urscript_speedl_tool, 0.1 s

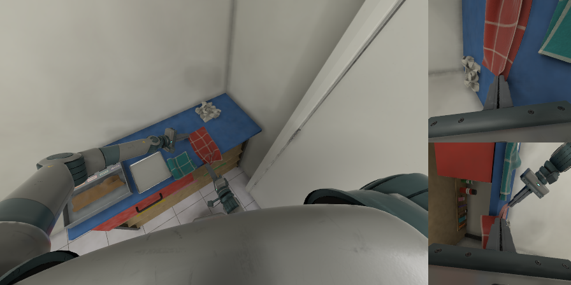R -36 811 342, -47 21 86, -11 -98 18, 2. L -175 804 550, 53 59 61, -25 80 -55, 2. Base. Head -12 58. Camera 1608, 0 85 53, 100 0 0

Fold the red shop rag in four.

speedl(in_tool([0.051, 0.002, 0.002, -0.02, 0.01, 0.08]), a=5) # right
rq_move(255) # right
speedl(in_tool([-0.014, 0.018, -0.021, 0.00, 0.00, 0.00]), a=5) # left
rq_move(255) # left
set_base([0.000, 0.000, 0.00])
set_head([0.00, 0.00])
